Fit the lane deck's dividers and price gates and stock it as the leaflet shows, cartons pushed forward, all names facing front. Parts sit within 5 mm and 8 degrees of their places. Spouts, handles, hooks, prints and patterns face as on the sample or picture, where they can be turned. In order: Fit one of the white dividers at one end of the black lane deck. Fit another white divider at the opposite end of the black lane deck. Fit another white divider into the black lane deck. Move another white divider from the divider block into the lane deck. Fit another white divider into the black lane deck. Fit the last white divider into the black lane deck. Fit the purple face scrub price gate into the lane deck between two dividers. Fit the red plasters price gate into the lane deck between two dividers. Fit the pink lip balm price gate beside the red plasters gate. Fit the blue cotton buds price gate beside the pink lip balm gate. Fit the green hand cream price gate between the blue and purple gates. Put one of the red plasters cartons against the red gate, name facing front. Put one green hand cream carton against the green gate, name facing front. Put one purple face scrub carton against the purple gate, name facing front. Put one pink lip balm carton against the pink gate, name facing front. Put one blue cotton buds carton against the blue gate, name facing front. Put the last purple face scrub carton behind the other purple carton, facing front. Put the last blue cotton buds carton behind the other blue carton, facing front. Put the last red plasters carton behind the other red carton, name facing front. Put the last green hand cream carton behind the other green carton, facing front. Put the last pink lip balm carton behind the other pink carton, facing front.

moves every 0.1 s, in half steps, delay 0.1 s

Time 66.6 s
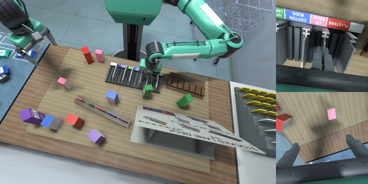C567 R406623337500600500460500408110e347589406 L526668340501600500598500482003e615616360

L501500503
hold
hold
hold
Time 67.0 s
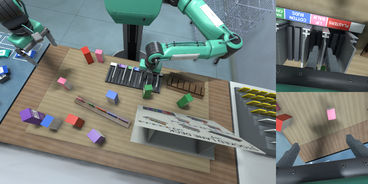C567 R406622337500600500460500408110e347589406 L525668340501600500598499482019e615616360

hold
L502498501
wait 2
L501488503
L501472503
L502442501
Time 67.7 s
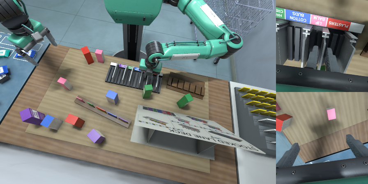C567 R406622337500600500460500408110e347589406 L525667340501600500598500482019e615615360

L501416498498498499500
L491414482498488499500
L479428462496476500500
L464454430491458500500e455470474
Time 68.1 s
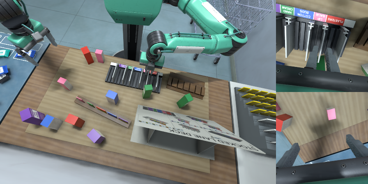C567 R406622337500600500460500408110e347589406 L524650337501600499599499488019e611606358

L451478403488442501500e436478467
Re502502496 L444494390487436498500e420484463
L443502388486434497500e410490465
L444510386485430494500e396492467
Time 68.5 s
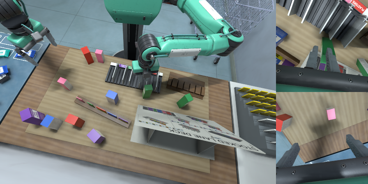C567 R406623337500600500460500408110e347590406 L513646315504600492595499531019e594602350

L445516388485430494500
L446534391488434494500
L448546392488436492500
L455548405489442490500
